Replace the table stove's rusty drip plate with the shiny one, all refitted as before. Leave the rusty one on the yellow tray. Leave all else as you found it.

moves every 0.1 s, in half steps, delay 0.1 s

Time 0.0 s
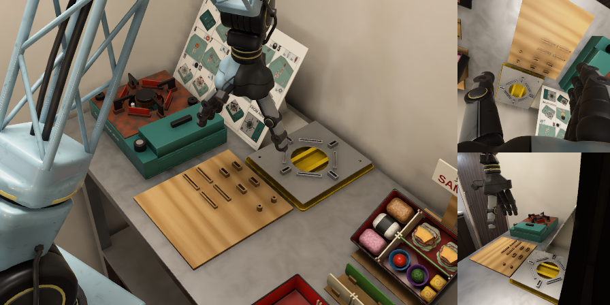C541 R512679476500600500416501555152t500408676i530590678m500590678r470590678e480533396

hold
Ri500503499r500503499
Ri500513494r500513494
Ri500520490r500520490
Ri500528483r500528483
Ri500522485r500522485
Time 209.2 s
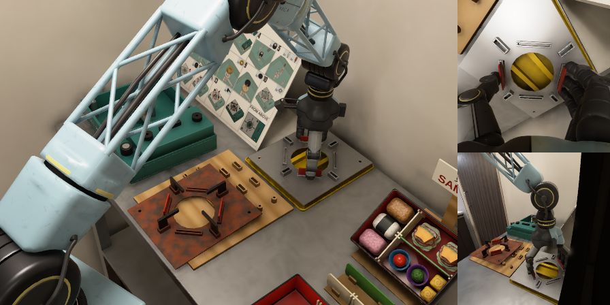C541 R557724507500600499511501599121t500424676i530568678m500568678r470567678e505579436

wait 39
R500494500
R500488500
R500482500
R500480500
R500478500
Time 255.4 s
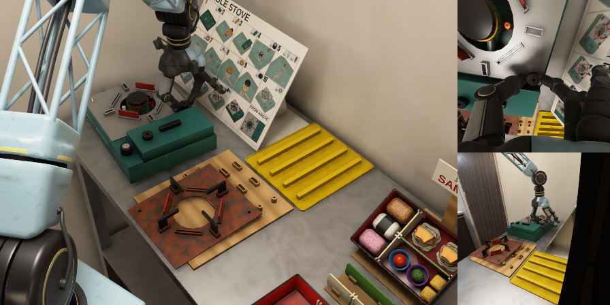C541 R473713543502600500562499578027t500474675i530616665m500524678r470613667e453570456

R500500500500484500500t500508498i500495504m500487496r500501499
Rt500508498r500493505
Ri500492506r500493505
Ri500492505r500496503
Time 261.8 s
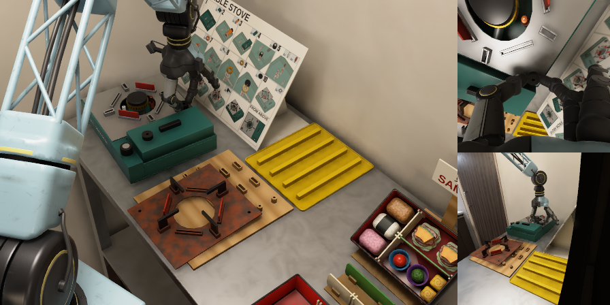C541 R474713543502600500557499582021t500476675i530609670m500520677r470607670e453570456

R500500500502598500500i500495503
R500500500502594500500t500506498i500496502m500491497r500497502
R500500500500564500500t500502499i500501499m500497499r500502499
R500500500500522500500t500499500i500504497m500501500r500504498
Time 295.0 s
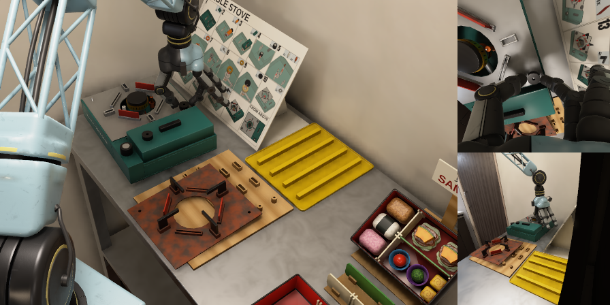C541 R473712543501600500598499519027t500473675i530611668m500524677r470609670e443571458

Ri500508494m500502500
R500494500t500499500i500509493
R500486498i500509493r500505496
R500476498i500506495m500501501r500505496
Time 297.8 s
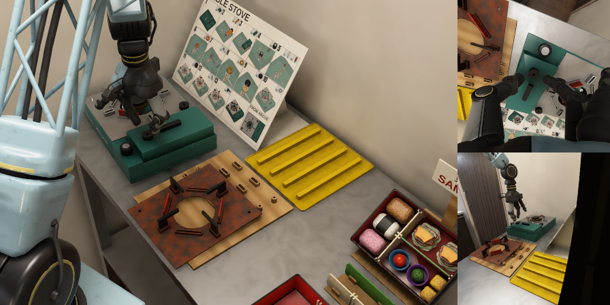C541 R453701505502600500420501560036t500469675i530624657m500528678r470622659e461545429

hold
hold
R502512502
R505526505
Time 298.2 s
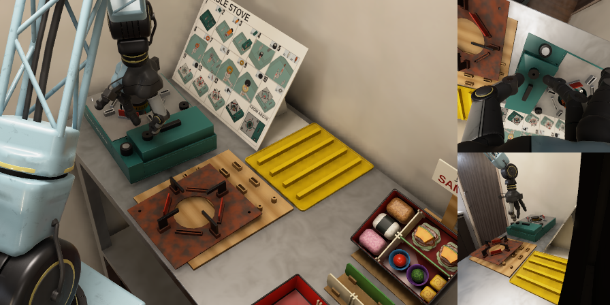C541 R453701505502600499420502560036t500469675i530624657m500528678r470624657e461545430

R503530505
R502526502
R502518498
R502514498
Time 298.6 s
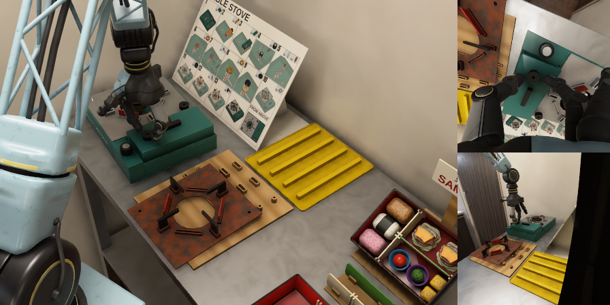C541 R454707506502600499420502560036t500469675i530624657m500528678r470624657e461548433

R500508500
hold
hold
Rt500501500m500498500
Rt500504500m500495500
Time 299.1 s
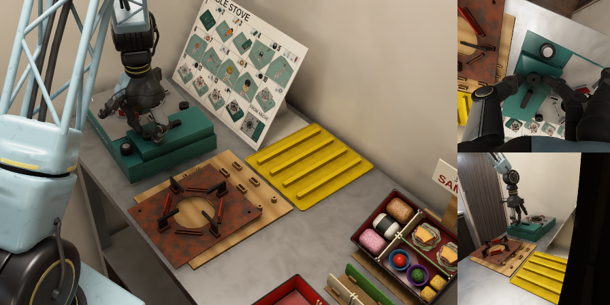C541 R454708506502600499420502560036t500469675i530624657m500528678r470624657e462549434

Rm500495500
Rt500504501m500495500
Rt500504501m500496500
Rt500504500
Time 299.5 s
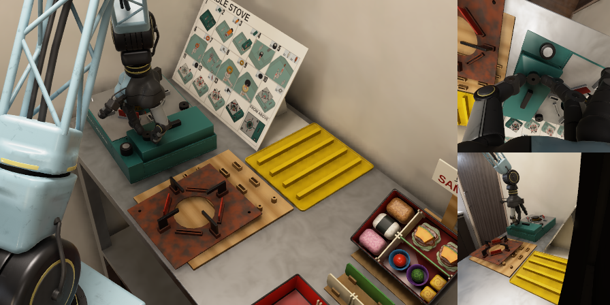C541 R454708506502600499420502560027t500473676i530624657m500523678r470624657e462549434

Rt500502499i500499501m500496498r500499501
Rt500504498i500494505m500491497r500494505
Rt500506497i500493506m500487495r500493506
R500492500i500492506m500489496r500492506
R500482500t500507498i500492506m500489497r500492506
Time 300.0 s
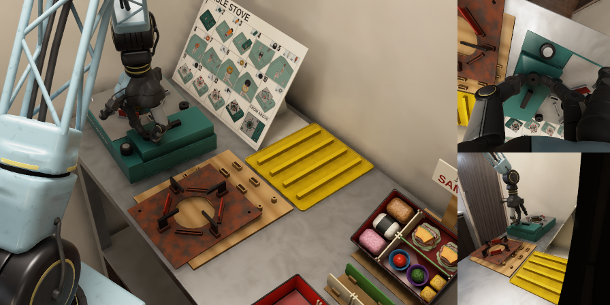C541 R454708506502600499420502560024t500474676i530620661m500521678r470620661e462549434

R500476500i500492506r500492506
R500476500i500492505r500492505
R502484500i500492505r500492505
Ri500492505m500489496r500492505
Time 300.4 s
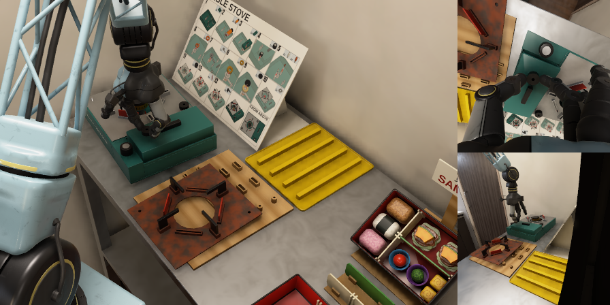C541 R454703506502600500420502560023t500474675i530609669m500521678r470609669e461546431

Ri500492505r500492505
Ri500492505r500492505
R498500500500498500500
R491496509500488500500
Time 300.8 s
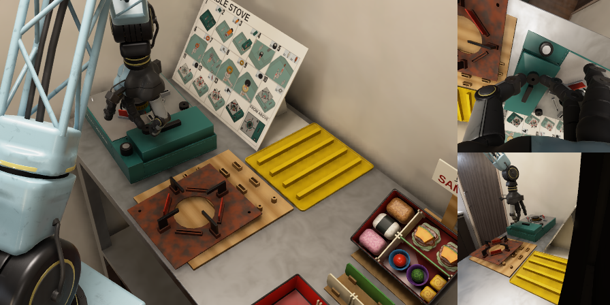C541 R454703506502600499420502560023t500474675i530601674m500521678r470601674e461546431

R481494520500476500500
R467496532500458502500
R456498542500442502500
R451500548500434500500
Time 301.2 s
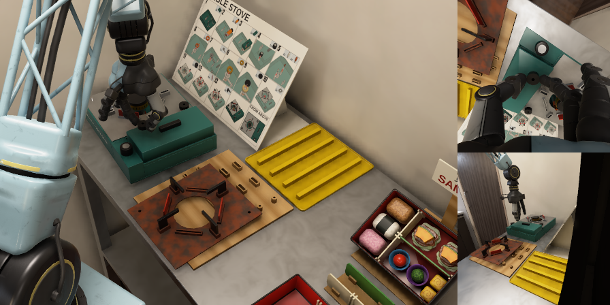C541 R448702511501600499408501539023t500474675i530598676m500521678r470598675e463550435

R449500550500434500500
R447500549500434500500
R449500552500432500500
R449500550502432502500
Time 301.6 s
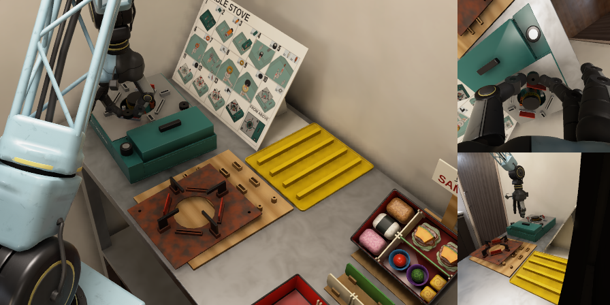C541 R437702522502600499401502489023t500474675i530598676m500521678r470598675e464557442

R449500550502432502500
R451500550500434500500
R449500552500434500500
R447502549500434500500
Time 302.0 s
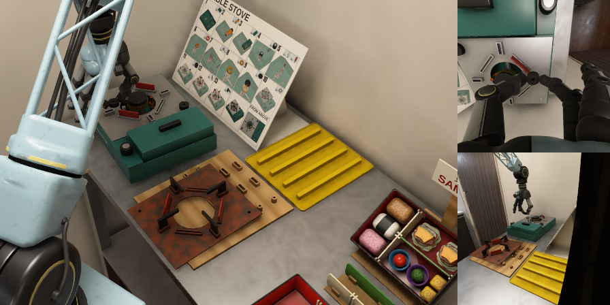C541 R428702532502600499416501446023t500474675i530598676m500521678r470598675e465564448

R451500550502432500500
R451500550502432502500
R449502548500434502500
R458508541500444500500
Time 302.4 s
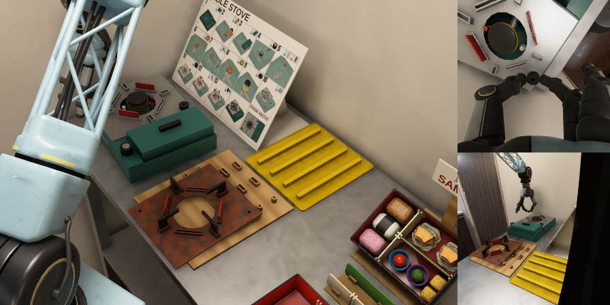C541 R417702544501600500453500412023t500474675i530598676m500521678r470598675e465575456

R470516530502456500500
R484528516502476500500
R493534507
R496522501
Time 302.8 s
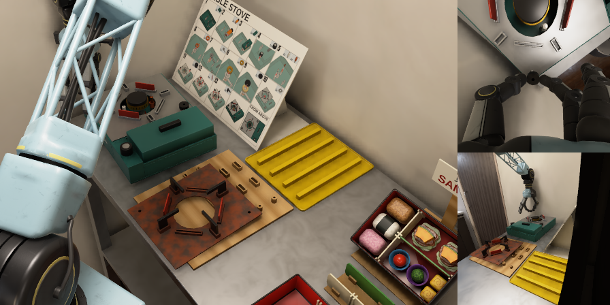C541 R410707550502600499485500401023t500474675i530598676m500521678r470598675e462586463

R500506500
hold
hold
hold
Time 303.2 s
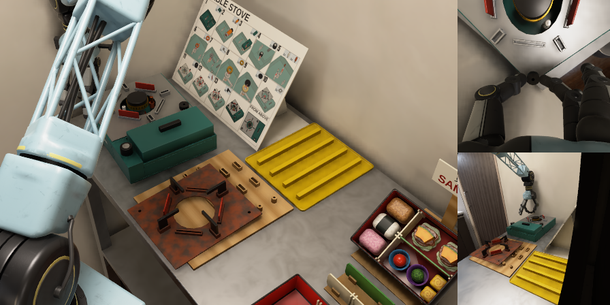C541 R409709551502600500484500401023t500474675i530598676m500521678r470598675e462586463

R502502502
R501506504500500502500
R502508502
R502506500
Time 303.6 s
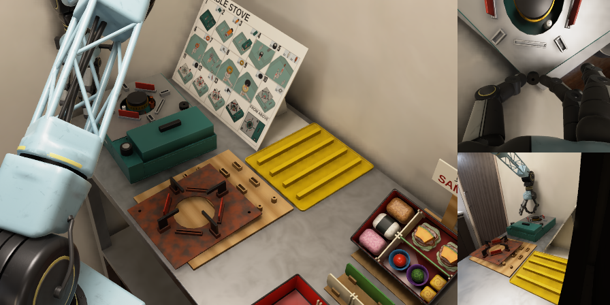C541 R409709551501600500484500401023t500474675i530598676m500521678r470598675e462587464

R500506500
R500506500
R500506500
R500506498
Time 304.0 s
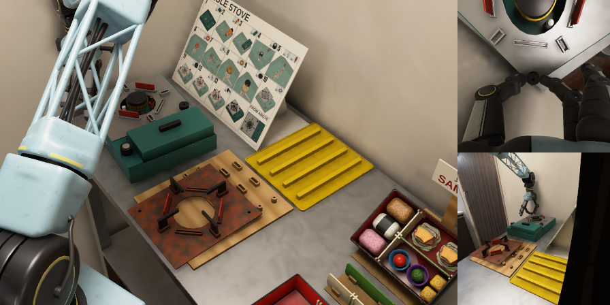C541 R410711551501600500484500401023t500474675i530598676m500521678r470598675e462588464

R500506500
R500508500
hold
R500498500
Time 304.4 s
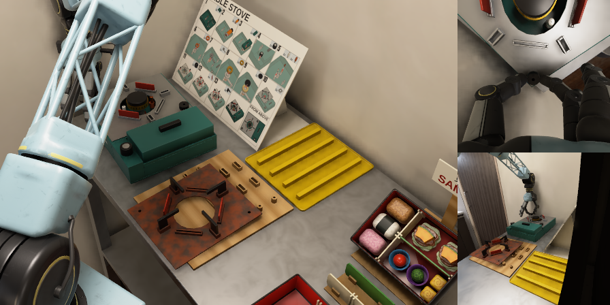C541 R410712551501600500484500401023t500475675i530598676m500521678r470598675e462588465

hold
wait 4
R502498500500538500500
R502500500500576500500t500508498m500487496
R500500500500590500500
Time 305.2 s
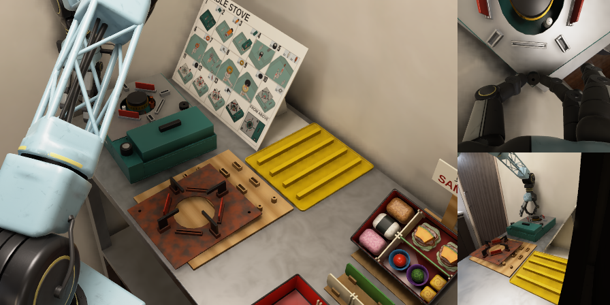C541 R410712551500600500466500406023t500475675i530598676m500521678r470598675e459586464

R500500500500592500500
R502502500500582498500t500505498m500491497
R502504502498552498500t500501499m500498499
R502504502498512500500t500499500m500500499
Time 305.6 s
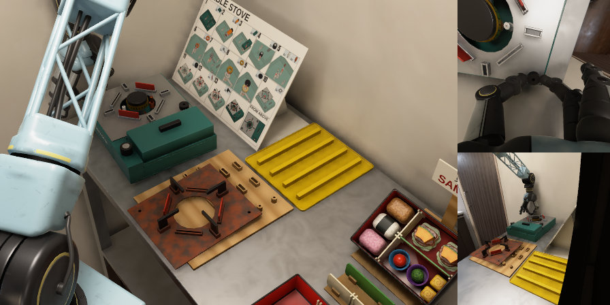C541 R409712551501600500420501440023t500475675i530598676m500521678r470598675e454583464

R502504500500462502500t500499500m500501500
R502502498500424500500t500498500
R502500498500410500500t500498500
R500500500500408500500m500500499
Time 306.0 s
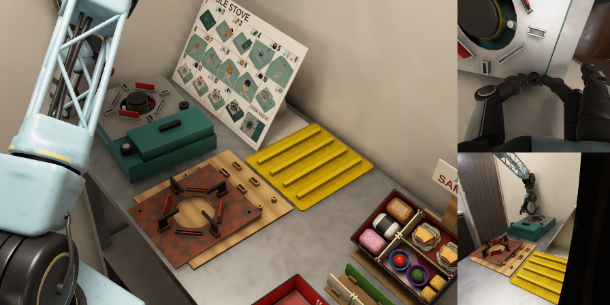C541 R410713552501600499434500425027t500474675i530598676m500524678r470598675e456585464

R500500500502424502500t500502501i500527481m500497500r500527481
R500500500500454502500t500501500i500526482m500497499r500526482
R500500500500498500500t500503499i500518488m500492498r500517488
R500500500500548500500t500506498i500497502m500488496r500497502
